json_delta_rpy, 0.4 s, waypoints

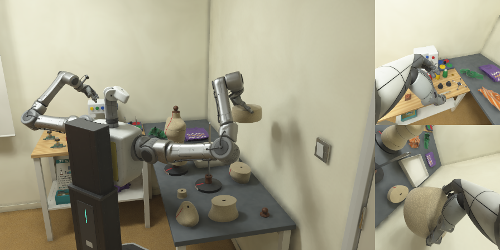R 459 -547 485, 40 -44 -80, 66 75 -7, 104, tips 8 -19 129, 25 117 133, 7 113 135, -11 110 132. L 405 493 405, 39 -41 -83, -72 -69 0, 59, tips 12 -13 134, 25 -89 136, 7 -88 135, -11 -43 71. Base. Camera -1078 -1147 985, 80 49 -34, 53 -85 0

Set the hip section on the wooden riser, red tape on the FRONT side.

{"right": {"position": {"x": -10.6, "y": 28.8, "z": 12.6}, "rotation": {"roll": 0.1, "pitch": 0.3, "yaw": 18.3}, "grip": 0.99, "thumb": {"thumb_x": 0.0, "thumb_y": 20.6, "thumb_z": 4.0}, "index": {"index_x": -2.6, "index_y": -16.0, "index_z": 4.0}, "middle": {"middle_x": 0.7, "middle_y": -5.9, "middle_z": 1.1}, "ring": {"ring_x": 0.1, "ring_y": -2.9, "ring_z": 0.8}}, "left": {"position": {"x": 0.0, "y": -0.1, "z": 0.1}, "thumb": {"thumb_x": -0.3, "thumb_y": -0.1, "thumb_z": 0.0}, "index": {"index_x": 0.0, "index_y": -0.2, "index_z": 0.0}, "middle": {"middle_x": 0.0, "middle_y": -0.1, "middle_z": 0.0}, "ring": {"ring_x": 0.0, "ring_y": -0.2, "ring_z": -0.3}}}
